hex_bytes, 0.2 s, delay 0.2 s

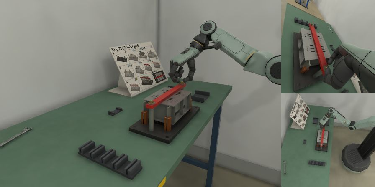R 181 263 885, -4 100 -1, -97 -4 -23, 5, tips 22 39 129, 24 74 130, 8 53 89, -13 48 79. Base. Camera 390, -1 33 94, 100 2 0

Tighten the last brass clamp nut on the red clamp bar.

800800800800800800F46800800800800800800800800800800800800800800800
